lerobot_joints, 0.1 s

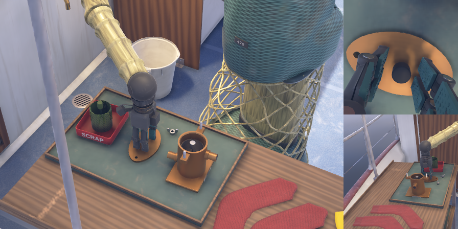R joints 104 25 76 97 102 81 -39, 747 24 882, 0 1 -100, -95 -31 0, 45. Torso joints 517. Camera 1635 905 2259, -53 -46 -71, -66 75 1
{"j1.pos": 104.5, "j2.pos": 25.0, "j3.pos": 76.4, "j4.pos": 96.6, "j5.pos": 102.3, "j6.pos": 81.0, "j7.pos": -38.9, "grip.pos": 40, "t1.pos": 516.6}

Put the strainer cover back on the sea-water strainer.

{"j1.pos": 104.5, "j2.pos": 25.0, "j3.pos": 76.4, "j4.pos": 96.5, "j5.pos": 102.4, "j6.pos": 81.0, "j7.pos": -38.6, "grip.pos": 4, "t1.pos": 516.5}
